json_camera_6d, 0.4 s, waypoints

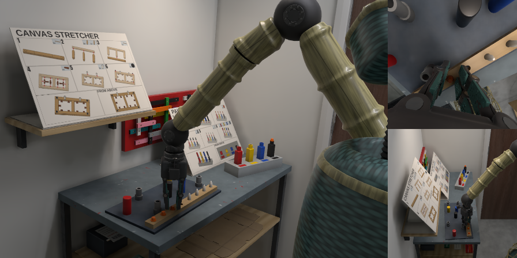R -69 236 1160, -4 97 25, 99 2 10, 24. Base. Camera 1368, 5 -97 -25
{"arm": {"position": [-0.069, 0.236, 1.160], "rotation": [-0.091, -0.250, 0.964, 0.995, 0.020, 0.099], "gripper": 0.024}, "base": [0.000, 0.000, 0.000]}

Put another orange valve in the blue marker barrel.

{"arm": {"position": [-0.069, 0.236, 1.160], "rotation": [-0.091, -0.250, 0.964, 0.995, 0.020, 0.100], "gripper": 0.000}, "base": [0.000, 0.000, 0.000]}
